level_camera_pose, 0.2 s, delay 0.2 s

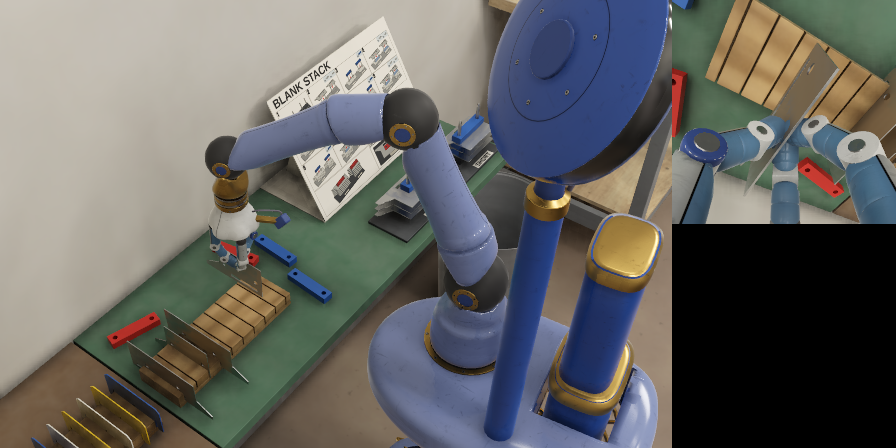R -196 1219 1152, -1 100 -1, -61 -1 -79, 0, tips 0 -7 146, 4 4 146, -5 4 146. Base. Camera 1379, -1 70 72, 100 1 0
R451805538499600499439499421000t500500500i500500500m500500500 B500500500

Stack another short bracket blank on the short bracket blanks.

R451803538499600499438498422039t500528480i468480469m532481469
